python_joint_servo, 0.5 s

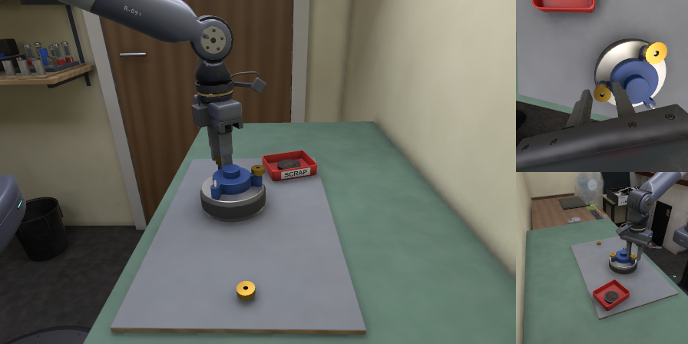R joints 3 46 69 0 64 162, 595 -24 93, 1 0 -100, 27 -96 0, 34. Torso joints 480. Camera 496 -613 365, 25 85 -46, 95 -30 -3
arm.servo_j([0.045, 0.807, 1.207, -0.003, 1.119, 2.821])
arm.gripper.move(0.034)
torso.move(0.480)

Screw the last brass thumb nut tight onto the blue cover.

arm.servo_j([0.045, 0.794, 1.198, -0.004, 1.141, 2.801])
arm.gripper.move(0.038)
